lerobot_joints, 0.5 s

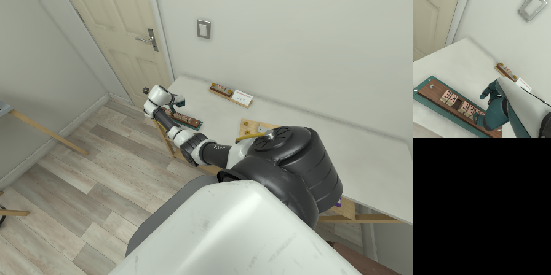R joints 36 -1 58 -36 -80 71, 589 -313 92, 1 -1 -100, 38 -92 1, 21, tips 15 22 124, 15 72 126, 6 44 72, -10 40 62, -21 39 57. Torso joints 420. Base. Head -43 58. Camera 45 -50 708, 38 -36 -85, -68 -73 0
{"j1.pos": 36.1, "j2.pos": -1.5, "j3.pos": 57.9, "j4.pos": -36.4, "j5.pos": -79.7, "j6.pos": 70.6, "grip.pos": 22, "thumb_x.pos": 14.9, "thumb_y.pos": 21.8, "thumb_z.pos": 124.3, "index_x.pos": 15.3, "index_y.pos": 71.6, "index_z.pos": 125.9, "middle_x.pos": 6.0, "middle_y.pos": 43.7, "middle_z.pos": 71.8, "ring_x.pos": -9.7, "ring_y.pos": 39.7, "ring_z.pos": 61.9, "little_x.pos": -21.4, "little_y.pos": 38.9, "little_z.pos": 56.6, "t1.pos": 420.0, "forward.pos": 0.0, "left.pos": 0.0, "turn_left.pos": 0.0, "pan.pos": -42.8, "tilt.pos": 58.3}

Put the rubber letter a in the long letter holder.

{"j1.pos": 35.9, "j2.pos": -1.6, "j3.pos": 59.4, "j4.pos": -36.4, "j5.pos": -80.9, "j6.pos": 69.8, "grip.pos": 22, "thumb_x.pos": 14.8, "thumb_y.pos": 22.0, "thumb_z.pos": 124.3, "index_x.pos": 15.3, "index_y.pos": 71.3, "index_z.pos": 125.8, "middle_x.pos": 6.1, "middle_y.pos": 43.6, "middle_z.pos": 74.6, "ring_x.pos": -9.8, "ring_y.pos": 40.1, "ring_z.pos": 65.4, "little_x.pos": -21.0, "little_y.pos": 39.0, "little_z.pos": 59.4, "t1.pos": 420.0, "forward.pos": 0.0, "left.pos": 0.0, "turn_left.pos": 0.0, "pan.pos": -42.8, "tilt.pos": 58.3}
